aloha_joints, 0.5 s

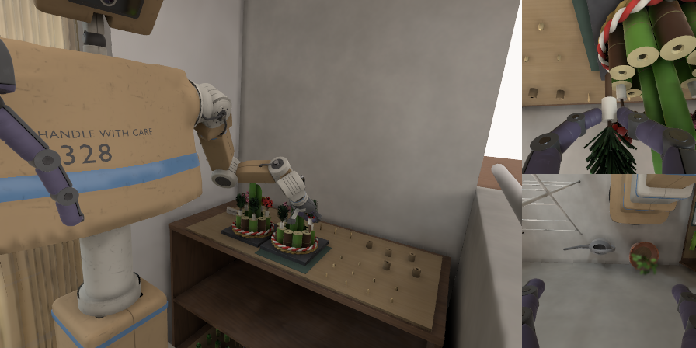R joints 141 34 -109 114 -84 42 75, 325 -248 464, 0 0 -100, 0 100 0, 126, tips 0 -74 146, 0 74 147. L joints -27 32 34 116 -54 -93 37, 185 643 168, 0 71 -70, -100 0 0, 11, tips 0 15 146, 0 -13 146. Torso joints 604. Base. Camera 592 -269 560, -56 80 -23, 81 58 5
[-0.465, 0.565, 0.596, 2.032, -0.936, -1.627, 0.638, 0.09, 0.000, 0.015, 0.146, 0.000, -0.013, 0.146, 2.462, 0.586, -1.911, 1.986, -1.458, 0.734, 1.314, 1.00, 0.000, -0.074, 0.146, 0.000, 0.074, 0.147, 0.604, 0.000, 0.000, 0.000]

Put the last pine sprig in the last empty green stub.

[-0.622, 0.518, 0.641, 2.155, -0.934, -1.617, 0.690, 0.00, 0.000, 0.007, 0.143, 0.000, -0.002, 0.142, 2.461, 0.584, -1.912, 1.982, -1.458, 0.733, 1.311, 1.00, 0.000, -0.074, 0.146, 0.000, 0.074, 0.147, 0.604, 0.000, 0.000, 0.000]
